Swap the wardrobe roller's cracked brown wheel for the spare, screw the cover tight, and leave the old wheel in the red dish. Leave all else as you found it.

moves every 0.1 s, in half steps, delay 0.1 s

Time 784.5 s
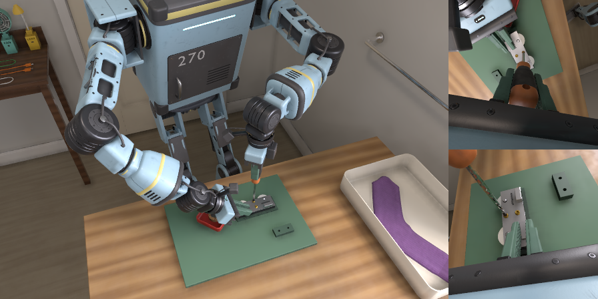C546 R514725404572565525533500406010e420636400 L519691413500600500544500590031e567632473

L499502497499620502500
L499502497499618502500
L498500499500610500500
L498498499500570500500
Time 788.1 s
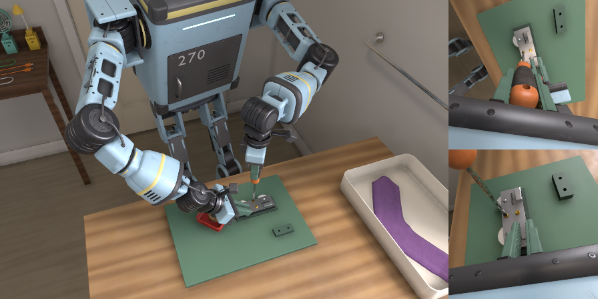C546 R514725404572565525533500406010e420636400 L518691413500600501470501405031e565640474

L501504503499620502500
L504504502501620503500
L504504502501620503500
L502504501499620502500
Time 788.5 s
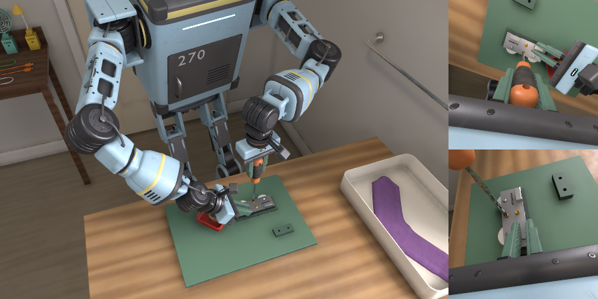C546 R514725404572565525533500406010e420636400 L518691414500600500408500462031e566637474

L502504501499622502500
L503504499499622502500
L503504499501620503500
L503504499499620502500
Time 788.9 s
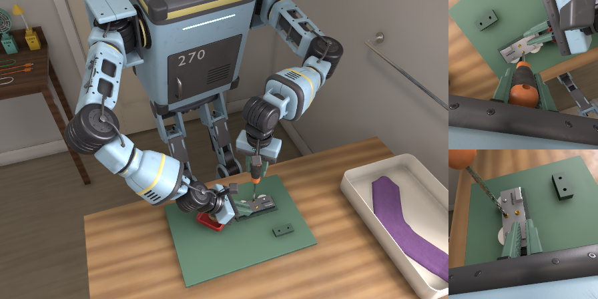C546 R514725404572565525533500406010e420636400 L519691414500600500412500548031e567635474

L501504498499620502500
L501504498499620502500
L501504498500622500500
L501504498499620502500
